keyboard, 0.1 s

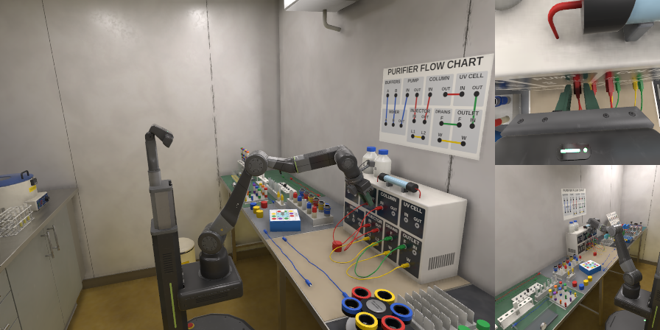R 491 460 1169, 49 86 14, 27 0 -96, 23. Base. Camera 683, -1 23 97, 100 4 0

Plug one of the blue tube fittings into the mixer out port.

> a3 r5 s1
